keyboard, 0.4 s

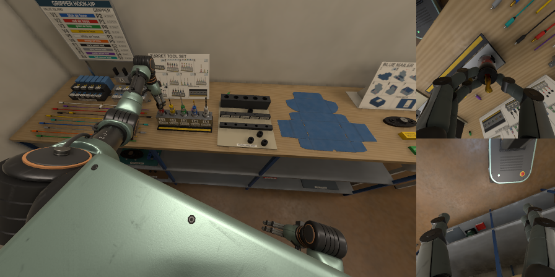R 308 690 -18, 0 100 1, -91 0 42, 126, tips 0 -75 146, 12 74 147, -12 74 147. L -283 569 617, 0 100 0, -66 0 75, 24, tips 0 26 145, 12 -18 146, -12 -13 145. Base. Head 24 57. Camera 737, 0 84 55, 100 0 0

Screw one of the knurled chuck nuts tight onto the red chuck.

L> s2 e28 x15 thumb 0 1 1 index 0 1 -1
